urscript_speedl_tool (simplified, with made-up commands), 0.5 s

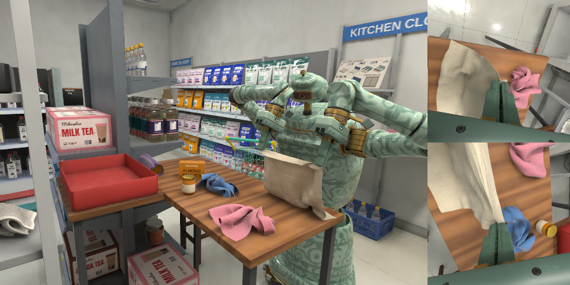R 174 198 897, -32 92 -22, -75 -39 -54, 1. L 308 197 705, -31 92 -23, -76 -39 -53, 2. Base. Camera 374, 0 20 98, 100 -2 0

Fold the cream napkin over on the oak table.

right: speedl(in_tool([0.000, 0.049, 0.093, 0.10, 0.00, 0.00]), a=5)
right: rq_move(255)
left: speedl(in_tool([0.001, 0.050, 0.094, 0.08, 0.00, 0.00]), a=5)
left: rq_move(255)
set_base([0.000, 0.000, 0.000])
